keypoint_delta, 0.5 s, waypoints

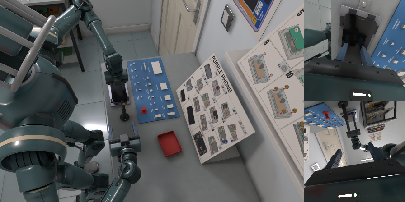R -87 814 432, -21 26 94, -98 0 -21, 80. L -142 971 747, 0 100 1, 98 -1 21, 40. Base. Camera 1004, 3 82 57, 100 -4 0

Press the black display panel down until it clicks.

R500500501500499500500500499 L501518500498501500498499500 B500500500
